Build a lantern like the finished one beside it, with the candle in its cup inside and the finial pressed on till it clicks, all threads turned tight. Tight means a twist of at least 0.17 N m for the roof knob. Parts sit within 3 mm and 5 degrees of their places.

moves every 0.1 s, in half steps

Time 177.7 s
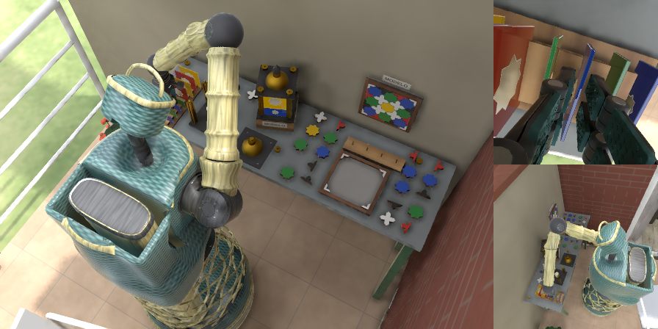C561 R394906559500600500450500413014e467765512

hold
R500502500
hold
hold
hold
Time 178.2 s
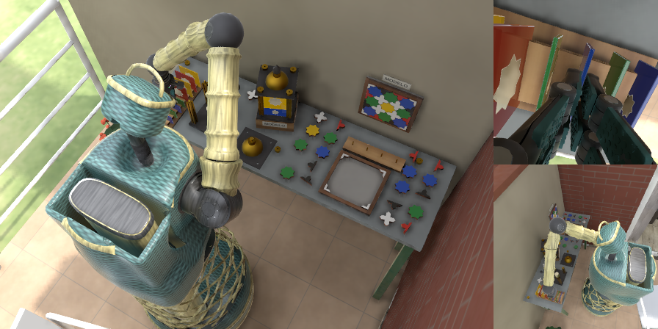C561 R394906559500600500450500413003e467765512

R500488500e510498497
R500470500e517490489
R503446498e523476477
R509426498e533466467
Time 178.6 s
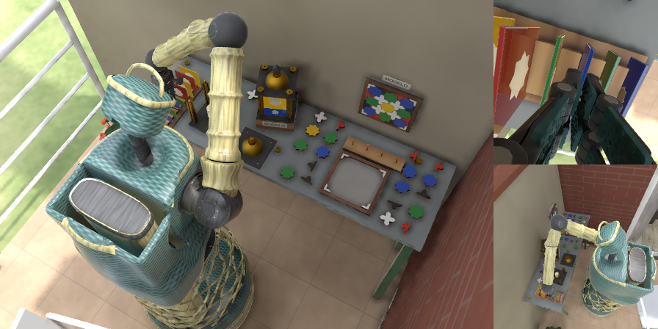C561 R395897559500600501450501413003e470763509

R524412499e549462459
R546412497e561462452
R566422494500502500500e572466449
R581438493
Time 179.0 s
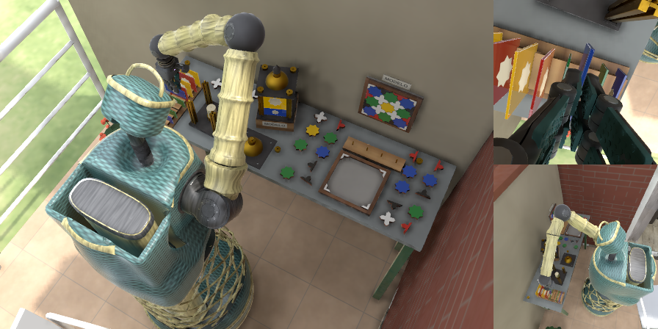C561 R404881558500600501450501413003e483754499

R592448494
R596454493497502500500
R598458492e579490446
R596458493499502498500e578492444
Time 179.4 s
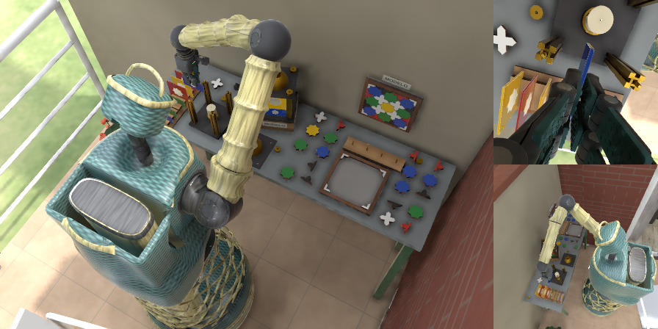C561 R427869556500600500449500414003e500750487

R595460495e573494443
R589464494500502500500e564496445
R570486496e549500462
R549508497e528506483
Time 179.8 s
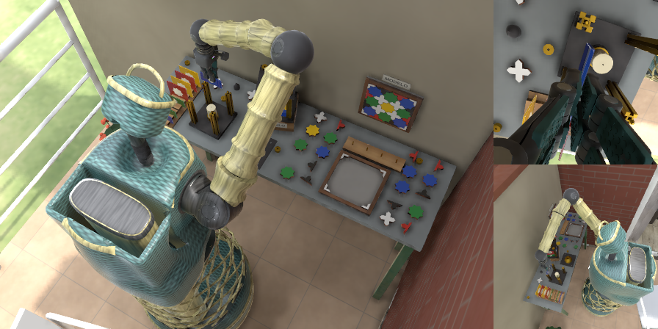C561 R444863555499600500448500415003e515750476

R526526500e511508501
R508532501e500508510
R500522500e497506510
Re498504504
